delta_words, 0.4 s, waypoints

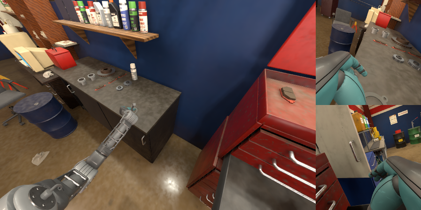R 586 359 -202, 67 56 49, 68 -19 -71, 96, tips 15 -12 123, 21 106 124, 4 106 125, -13 107 122. L -235 631 594, 18 61 77, 97 0 -23, 59, tips 15 4 124, 16 -97 125, 6 -44 74, -10 -40 66. Base. Head 38 45. Camera 730, 0 71 71, 100 0 0

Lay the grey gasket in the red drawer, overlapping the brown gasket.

R right 0 L left 7 down 51 away 36 tipnear 3 ccw 2 tipleft 1 close 1t500500500i500500500m500500500r500500500 B500500500
